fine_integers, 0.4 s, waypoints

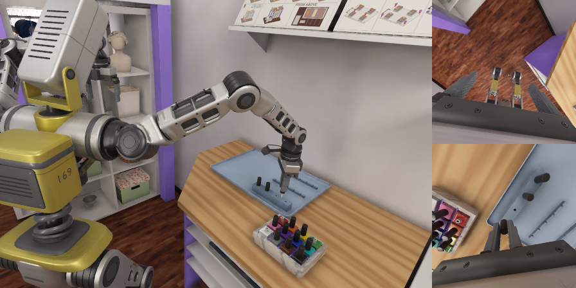R 301 -646 103, 1 1 -100, 99 17 1, 16. L 390 101 334, 0 0 -100, 0 -100 0, 110. Base. Camera -502 -529 628, 89 16 -43, 20 -98 5
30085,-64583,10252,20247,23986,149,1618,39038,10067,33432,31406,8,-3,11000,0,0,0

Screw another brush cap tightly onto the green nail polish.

24854,-67161,11150,8182,30257,69,1014,39033,10065,33440,31407,4,12,11000,0,2,-2
